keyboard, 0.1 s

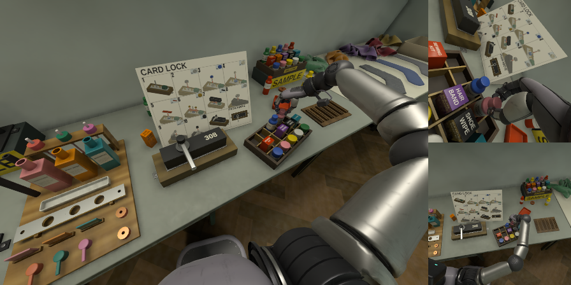R 277 388 468, 0 100 0, -85 0 52, 15, tips 12 24 104, 20 52 105, 4 52 105, -8 36 47. Base. Head -13 52. Camera 494, 0 78 62, 100 0 0

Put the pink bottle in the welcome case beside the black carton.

> f1 x15
